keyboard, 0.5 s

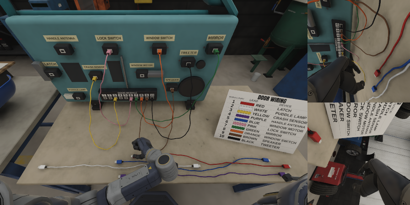R 754 562 104, 86 40 -33, 43 -18 89, 14, tips 15 26 124, 15 67 126, 6 43 74, -10 40 66, -21 39 60. L -93 627 234, -71 70 -1, 1 0 -100, 14, tips 15 -26 124, 15 -67 125, 7 -43 74, -10 -40 66, -22 -39 59. Base. Head 0 48. Camera 710, 0 74 67, 100 0 0

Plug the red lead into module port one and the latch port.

R> a38 f57 w37 k4 q12 j16 x1 L> x1
